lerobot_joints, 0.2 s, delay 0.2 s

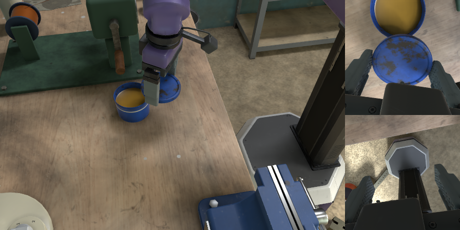R joints 105 19 106 94 53 140 -154, 423 -12 284, 0 0 -100, 0 -100 0, 94. L joints 136 -9 -7 84 35 -59 -26, 590 226 98, 7 -5 -100, -52 -85 0, 88. Torso joints 757. Camera 645 738 601, -10 -64 -76, -99 17 -1
{"right_j1.pos": 105.3, "right_j2.pos": 19.4, "right_j3.pos": 105.9, "right_j4.pos": 94.3, "right_j5.pos": 52.7, "right_j6.pos": 140.4, "right_j7.pos": -154.5, "right_grip.pos": 100, "left_j1.pos": 136.2, "left_j2.pos": -9.2, "left_j3.pos": -7.5, "left_j4.pos": 83.7, "left_j5.pos": 34.6, "left_j6.pos": -58.7, "left_j7.pos": -26.3, "left_grip.pos": 94, "t1.pos": 756.8}

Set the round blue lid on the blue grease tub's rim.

{"right_j1.pos": 105.3, "right_j2.pos": 19.5, "right_j3.pos": 105.9, "right_j4.pos": 94.4, "right_j5.pos": 52.7, "right_j6.pos": 140.4, "right_j7.pos": -154.4, "right_grip.pos": 100, "left_j1.pos": 128.3, "left_j2.pos": -7.4, "left_j3.pos": -6.9, "left_j4.pos": 69.8, "left_j5.pos": 34.9, "left_j6.pos": -59.9, "left_j7.pos": -24.2, "left_grip.pos": 83, "t1.pos": 756.9}
